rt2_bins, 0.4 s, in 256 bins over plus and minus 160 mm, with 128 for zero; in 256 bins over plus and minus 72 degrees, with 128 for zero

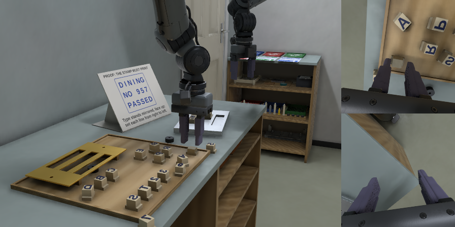R 249 -310 113, 0 0 -100, -59 -81 0, 74. L 222 299 49, 0 0 -100, 100 1 0, 29. Base. Camera -116 1145 382, 41 -87 -28, -91 -42 -1

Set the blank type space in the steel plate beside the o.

0 128 128 128 128 128 128 54 128 130 125 128 128 127 177 128 128 128
